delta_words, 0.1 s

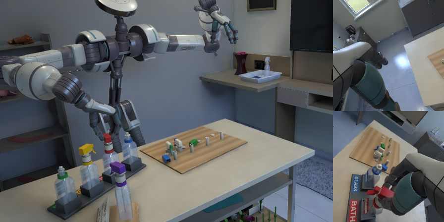R -282 448 1133, 0 100 0, 90 0 44, 17, tips 21 38 153, 34 76 154, 9 76 154. L 300 188 1769, 0 100 0, -68 0 73, 119, tips 21 14 152, 30 -130 154, 6 -130 154. Base. Camera 656, -3 31 95, 100 9 0

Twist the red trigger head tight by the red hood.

R down 2 cw 9 close 15t504530489i498486495m499486494 L right 0 B500500500
